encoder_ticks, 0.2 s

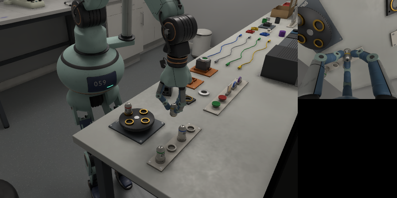R joints -7 35 88 -1 50 -45, 540 69 85, 0 0 -100, 60 80 0, 19, tips 0 -18 145, 16 9 145, -14 8 145. Torso joints 282. Base. Camera 1077 -341 529, -73 43 -53, 50 86 0
1966,2441,3052,2032,2612,1539,19,0,-18,145,16,9,145,-14,8,145,282,0,0,2048

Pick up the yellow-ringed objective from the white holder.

1985,2400,3117,2036,2587,1415,4,0,-3,138,-4,-2,134,5,-3,134,282,0,0,2048
